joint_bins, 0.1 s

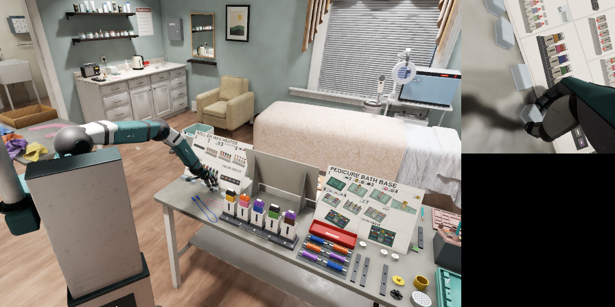R joints 67 94 56 -12 -32, 315 -626 19, -24 -27 -93, 74 -67 0, 20, tips 15 30 124, 21 64 125, 4 65 125. Torso joints 904. Base. Camera -898 -54 958, 77 -43 -46, -49 -87 1

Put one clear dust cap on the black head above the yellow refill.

128 119 139 127 128 14 128 128 128 128 128 128 128 128 128 128 128 128 128
